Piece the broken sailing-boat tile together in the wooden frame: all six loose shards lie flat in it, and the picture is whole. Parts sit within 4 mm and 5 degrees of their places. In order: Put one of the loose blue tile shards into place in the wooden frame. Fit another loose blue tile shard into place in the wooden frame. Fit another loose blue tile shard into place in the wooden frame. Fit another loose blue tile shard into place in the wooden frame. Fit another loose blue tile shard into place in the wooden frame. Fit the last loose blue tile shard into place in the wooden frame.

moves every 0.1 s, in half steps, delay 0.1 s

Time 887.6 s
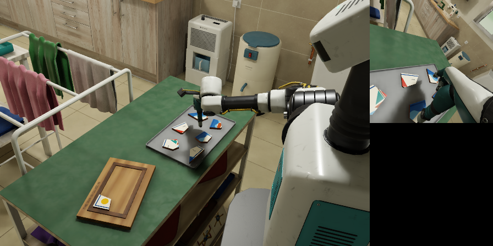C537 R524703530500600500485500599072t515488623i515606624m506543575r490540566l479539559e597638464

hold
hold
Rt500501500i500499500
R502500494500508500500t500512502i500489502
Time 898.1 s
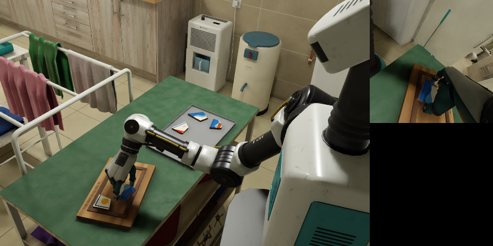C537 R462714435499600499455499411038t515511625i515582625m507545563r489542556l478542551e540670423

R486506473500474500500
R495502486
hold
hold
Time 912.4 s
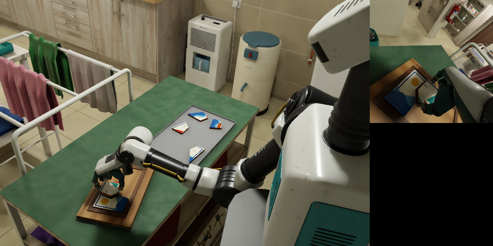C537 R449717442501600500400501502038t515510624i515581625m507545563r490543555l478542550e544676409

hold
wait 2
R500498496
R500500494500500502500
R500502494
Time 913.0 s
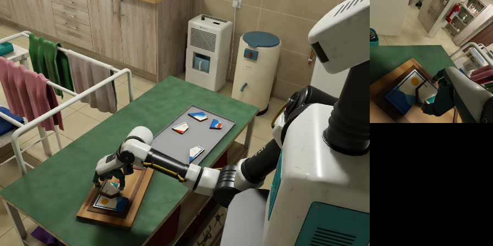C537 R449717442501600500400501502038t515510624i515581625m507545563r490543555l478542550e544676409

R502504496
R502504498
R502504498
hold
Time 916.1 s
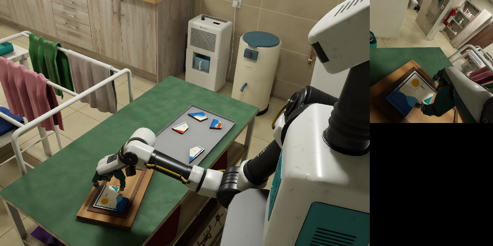C537 R449716442496600500400496502042t515508624i515586625m507544574r490541566l478540559e546677409

R530494530500516500500
R552494554500526500500
R572494573500536500500
R585494588500544498500
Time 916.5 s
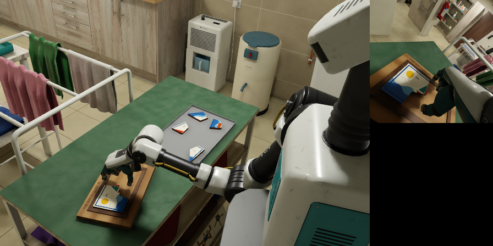C537 R457716450496600500401496516043t515507624i515587625m507544574r490541566l479539560e552678412

R590496595500548498500
R592496599500550498500
R594498599500550498500
R592498597500548500500
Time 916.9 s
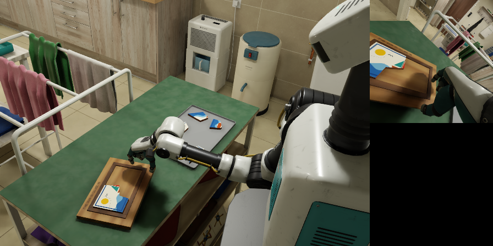C537 R475715470497600501412497548043t515507624i515587625m507544574r490541566l479539560e569677424

R590498597500548500500
R592496599500550498500
R592496599500550498500
R592498599500550498500
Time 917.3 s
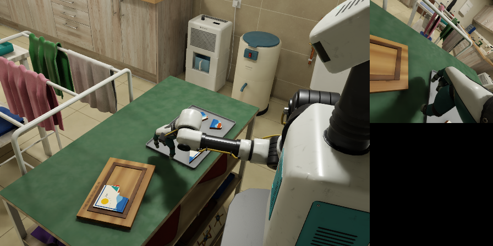C537 R494715491498600501434498575043t515507624i515587625m507544574r490541566l479539560e585669438

R592498599500550498500
R594498601500550498500
R592496601500550498500
R592496599500550500500
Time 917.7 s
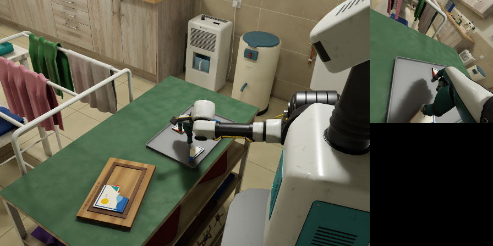C537 R514716511499600501464499593043t515507624i515587625m507544574r490541566l479539560e595657450

R592496599500550500500
R592496597500548498500
R588498593500546498500
R577504584500542500500
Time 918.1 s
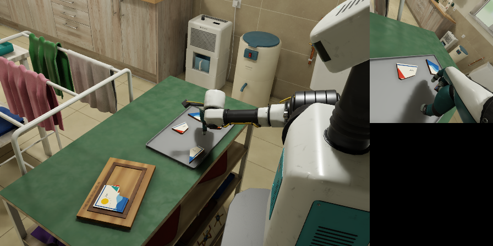C537 R532715532500600500497500600043t515507624i515587625m507544574r490541566l479539560e597647458

R564512569500536500500
R546514547500526498500
R530512530500516498500
R515508511502508500500
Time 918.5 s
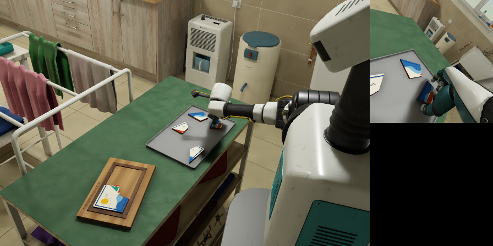C537 R545718546500600500520501598043t515507624i515587625m507544574r490541566l479539560e591648459

hold
hold
hold
R498496498
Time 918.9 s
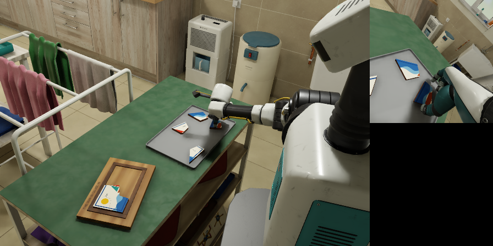C537 R546719547499600500522500597043t515507624i515587625m507544574r490541566l479539560e589649459

R498496498
R498500496
R498504496500500498500
R498506496
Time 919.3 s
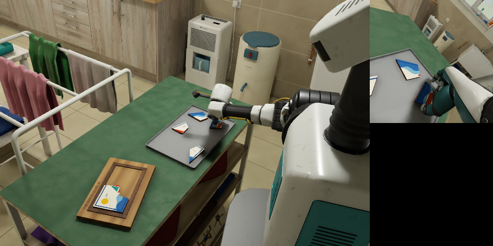C537 R546720547500600500522500597043t515507624i515587625m507544574r490541566l479539560e588650458

R498506496
R498506498500500500500
R500508498
R502508496
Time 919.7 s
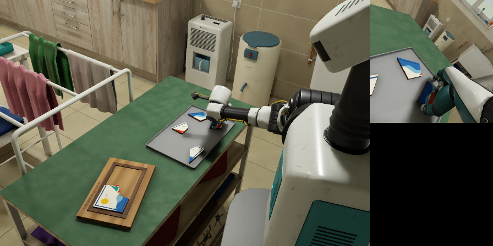C537 R545722547500600500522500597043t515507624i515587625m507544574r490541566l479539560e586652457

R500508496
hold
R500498498500500500500
hold
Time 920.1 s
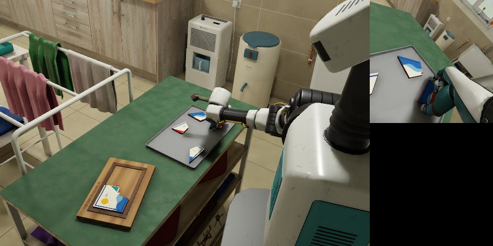C537 R545724547500600500522500597043t515507624i515587625m507544574r490541566l479539560e584653457

hold
Rt500504500i500494500
hold
Ri500494500
Rt500504500i500495500
Rt501500500i500498500
Rt501505500i501494500m500500499r500500499l500500499
Rt500508500i501491500m500500497r500500497l501500497
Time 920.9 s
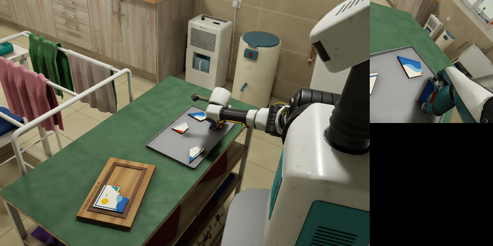C537 R545724547500600500522500597038t515510625i514582625m507544574r490541566l479539560e584653457

hold
Rt500509499i501491499m500500497r500500497l501501497
Rm500500497r500500497l501500497
Ri501491499m500500497l500500498
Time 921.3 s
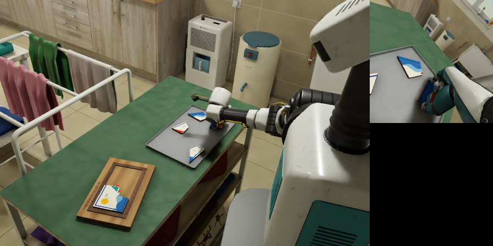C537 R545724547500600500522500597036t515511625i515581625m507544571r490540563l479539556e584653457

Rm500500497r500500497l500500498
hold
R500492496m500500497r500501497l500501498
R500486496
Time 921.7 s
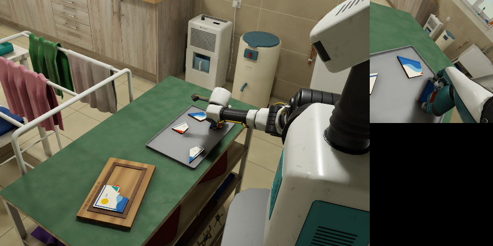C537 R545724547500600500522500597036t515511624i515581625m507544567r490540559l479540554e584653457

R498474496500498500500m500500497l500501498
R493460491500492500500m500501498r500501499
R484454477500482500500
R471456460502466500500
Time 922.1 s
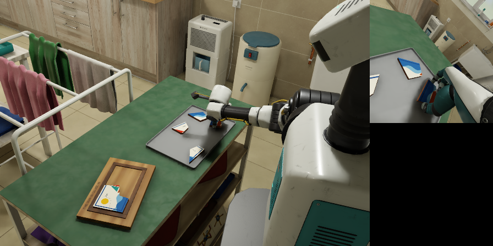C537 R545720546500600500520500598036t515511624i515581625m507544564r490541557l478541552e588650458

R455466441502450500500r499501499l500501500
R444480426500436500500
R433490415500426500500
R431496409500422500500
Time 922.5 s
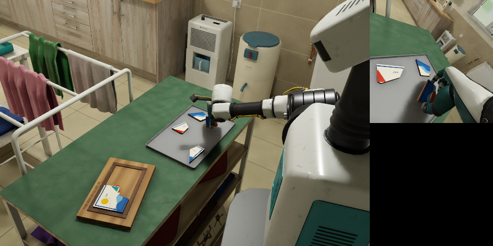C537 R537714536500600501489499599037t515511624i515581625m507545563r490542556l478542551e600639462

R429496409500420502500
R429496409500420502500
R431496413500422502500
R433496417500426502500
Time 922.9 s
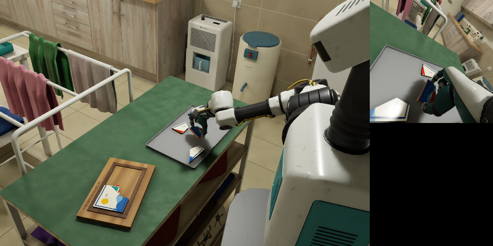C537 R523714518500600502438498578037t515511624i515581625m507545563r490542556l478542551e604634463

R434494421500426504500
R438496421500430504500
R440496423500432502500
R438496423500432502500
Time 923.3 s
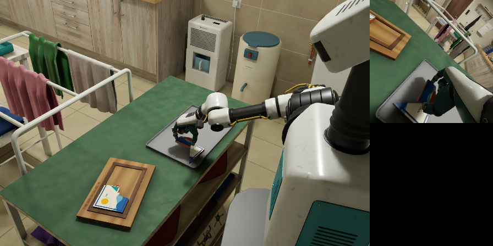C537 R509714502497600501407497538037t515511624i515581625m507545563r490542556l478542551e602638461

R436494421500428502500
R433496417500426502500
R431496415498422502500
R431496413498422500500
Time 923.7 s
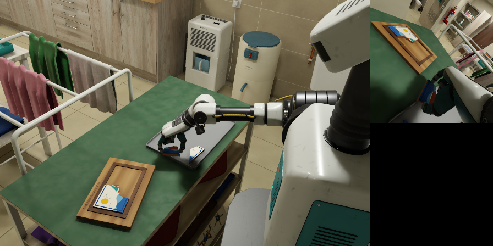C537 R497714486496600500401496489037t515511624i515581625m507545563r490542556l478542551e593649458

R429496413498422502500
R429496413500420502500
R431496413500420502500
R431496413500422500500
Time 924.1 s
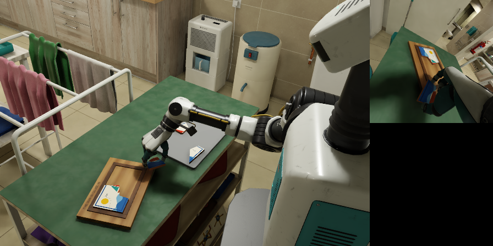C537 R482714468496600497421494439037t515511624i515581625m507545563r490542556l478542551e571662449

R433498417498426500500
R440498425498432500500t502508500
R451502436500442500500
R464506449500456500500
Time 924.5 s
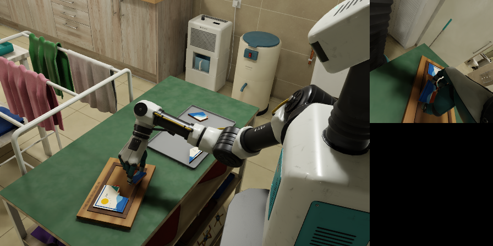C537 R469714452497600493463493407037t515511624i515581625m507545563r490542556l478542551e542663436

R475508464500468500500
R488504479500482500500
hold
R502496498502500500500
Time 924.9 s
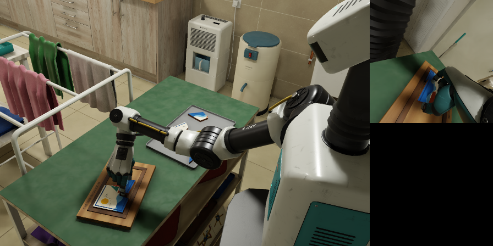C537 R462716444499600492487492401037t516511625i515581625m507545563r490542556l478542551e528658429

Rt499509499
hold
hold
hold
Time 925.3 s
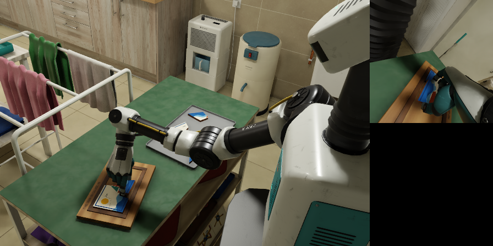C537 R463716444499600493487493401037t515511624i515581625m507545563r490542556l478542551e527658429

R502498498
R506500496500498502500
R508500495
R506502496
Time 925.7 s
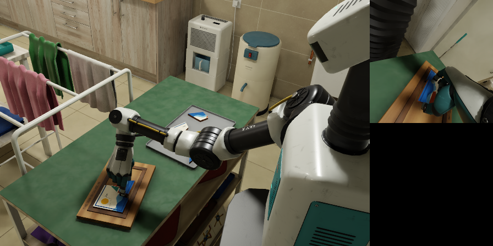C537 R463716443499600493488493401037t515511624i515581625m507545563r490542556l478542551e528659429

R502504498
R502506498
R502504498
hold
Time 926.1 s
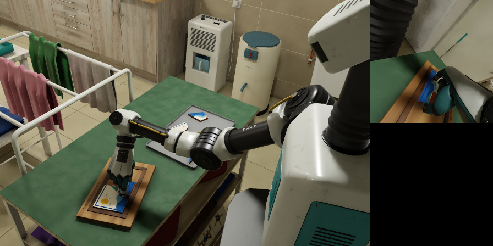C537 R463718444498600493488493401037t515511624i515581625m507545563r490542556l478542551e528659429

R502498496
R500498496
R498498496
R500500498494500500500
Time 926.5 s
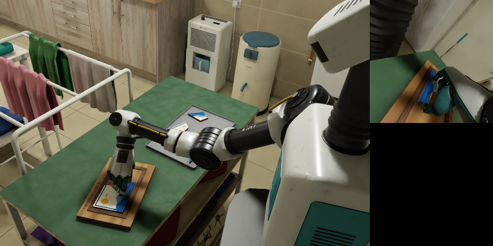C537 R463718443499600493488493401037t515511624i515580625m507545563r490542556l478542551e528659429

R500502500488500503500
hold
hold
R502496498
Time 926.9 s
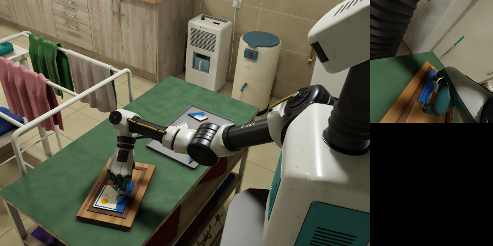C537 R463719443497599487488487402037t515511624i515581625m507545563r490542556l478542551e526656430

hold
hold
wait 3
Rt501506500i500494500
Rt500502500i500498500
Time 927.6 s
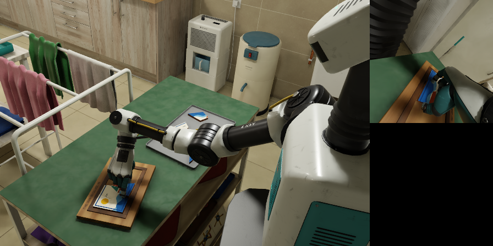C537 R463719443497599487488487402037t515511624i515581625m507545563r490542556l478542551e526656430

Rt500499500i500501500
Rt500497500i500503500
hold
hold
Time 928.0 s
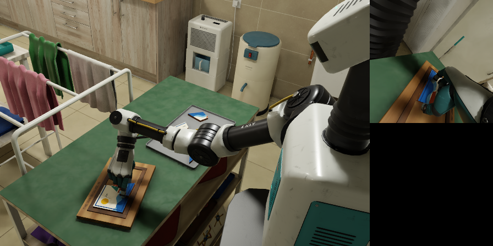C537 R463719443497599487488487402039t515509624i515583625m507545563r490542556l478542551e526656430

R502494496
R502490496
R502482498t500501500i500501500m500499504r500498502l500499501
R502474498m500499507r500499504l500500503
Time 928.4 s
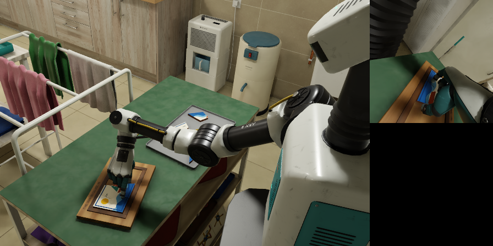C537 R463718443497599488488487401041t515508624i515584625m507545563r490542556l478542551e526657430

R502468498m500499507l500499503
R504472498m500500506r500499506l501497504
R504476498l501498505
Rm500500503r500499505
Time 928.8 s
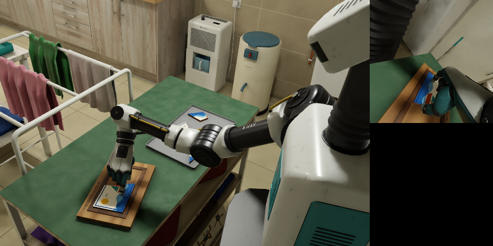C537 R463714443497599488488487401040t515509624i515585625m507543571r490541561l478540555e528658431

R500492496r500500502
Rr500500502l500500501
hold
hold
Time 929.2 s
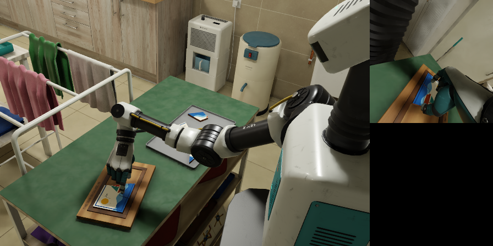C537 R463712443497599487488487402040t515509624i515585625m507543574r490540566l478539559e528658431

B499499501
B498495504
B496490507
B493485511
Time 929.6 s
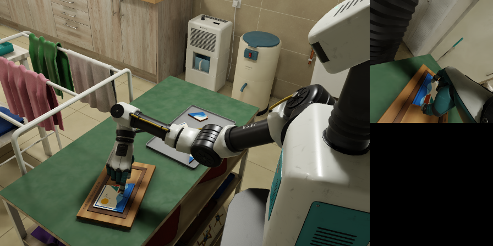C537 R462712443497599488489487401040t515509624i515585625m507543574r490540566l478539559e529658431

B490481514
B488476518
B487472521
R502496498 B486469523
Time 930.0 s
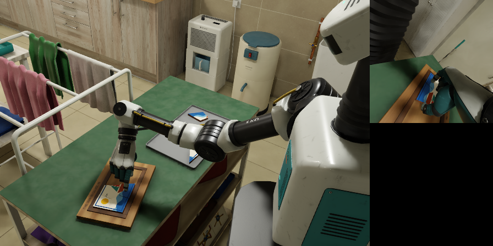C537 R465712446498599487494487401040t515509624i515585625m507543574r490540566l478539559e531658437

B484466525
B483463528
B482460530
B481458531
